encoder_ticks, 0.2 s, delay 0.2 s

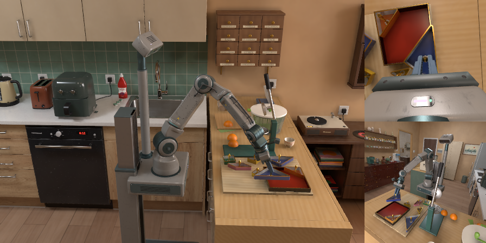R joints -25 30 -42 111 52 29 129, 616 -68 125, 43 -1 -90, -1 -100 1, 13. Torso joints 545. Base. Camera 318 -1724 1108, -9 91 -40, 100 9 -1
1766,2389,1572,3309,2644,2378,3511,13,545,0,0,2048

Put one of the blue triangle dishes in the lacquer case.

1798,2514,1581,3124,2646,2448,3586,0,545,0,0,2048
